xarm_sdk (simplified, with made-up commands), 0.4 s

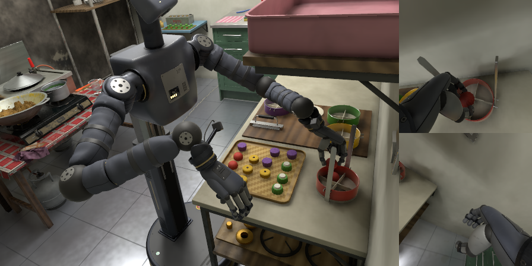R 539 -294 245, 0 0 -100, 100 0 0, 47, tips 15 16 124, 21 78 125, 4 79 125, -12 79 122, -28 81 109. L 669 134 121, 11 -26 -96, -85 -52 4, 20, tips 15 -22 124, 15 -71 125, 7 -43 68, -10 -41 61, -21 -40 55. Base. Camera 858 -731 833, -56 62 -55, 79 60 -14
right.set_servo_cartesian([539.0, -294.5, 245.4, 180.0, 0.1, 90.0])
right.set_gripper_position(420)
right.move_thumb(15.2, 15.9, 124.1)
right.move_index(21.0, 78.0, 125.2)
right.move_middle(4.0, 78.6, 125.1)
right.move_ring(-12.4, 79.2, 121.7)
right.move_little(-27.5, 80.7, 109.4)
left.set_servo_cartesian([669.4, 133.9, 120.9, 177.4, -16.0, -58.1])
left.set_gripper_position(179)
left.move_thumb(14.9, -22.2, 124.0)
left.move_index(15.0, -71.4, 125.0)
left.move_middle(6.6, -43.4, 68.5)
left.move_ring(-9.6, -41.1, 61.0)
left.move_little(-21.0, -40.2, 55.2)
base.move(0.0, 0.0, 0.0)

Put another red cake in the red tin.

right.set_servo_cartesian([538.6, -294.8, 245.4, 180.0, 0.0, 90.0])
right.set_gripper_position(422)
right.move_thumb(15.3, 15.6, 124.1)
right.move_index(21.0, 78.1, 125.2)
right.move_middle(4.1, 78.6, 124.9)
right.move_ring(-12.5, 79.0, 121.7)
right.move_little(-27.5, 80.6, 109.4)
left.set_servo_cartesian([721.8, 104.2, 86.0, 177.8, -16.1, -53.7])
left.set_gripper_position(51)
left.move_thumb(15.3, -25.1, 123.5)
left.move_index(15.6, -68.3, 124.4)
left.move_middle(6.5, -43.4, 68.7)
left.move_ring(-9.8, -40.6, 61.4)
left.move_little(-20.7, -40.2, 55.1)
